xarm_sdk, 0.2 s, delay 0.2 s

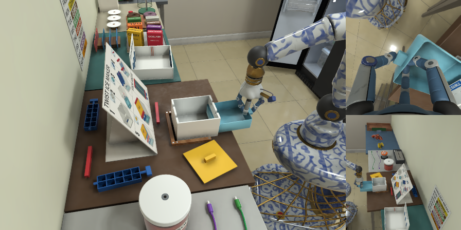R 382 34 54, -5 -2 -100, 93 36 -5, 18, tips 0 -25 147, 7 11 142, -7 11 142. Base. Camera 526 826 731, 16 -71 -69, -98 -21 -1
arm.set_servo_cartesian([382.3, 33.8, 53.9, -177.2, -0.1, 111.1])
arm.set_gripper_position(107)
arm.move_thumb(0.0, -25.0, 146.8)
arm.move_index(6.5, 11.1, 141.8)
arm.move_middle(-6.6, 11.1, 142.2)
base.move(0.0, 0.0, 0.0)

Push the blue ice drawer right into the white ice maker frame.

arm.set_servo_cartesian([413.2, 46.8, 46.4, -180.5, -0.7, 111.2])
arm.set_gripper_position(18)
arm.move_thumb(0.0, -3.9, 136.9)
arm.move_index(-0.5, -1.9, 135.8)
arm.move_middle(1.5, -1.9, 135.1)
